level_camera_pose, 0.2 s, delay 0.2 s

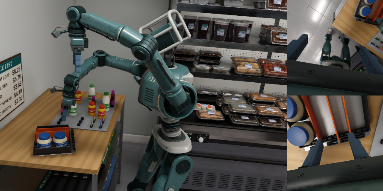R -384 700 1470, -19 98 -4, -22 0 98, 54. L -254 330 1191, 0 100 0, -28 0 96, 110. Base. Camera 850, 3 35 94, 100 -7 0
R404675618481598496478500598054 L437583548500600500472500596110 B500500500

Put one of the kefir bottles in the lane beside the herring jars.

R403673643481598498487500599054
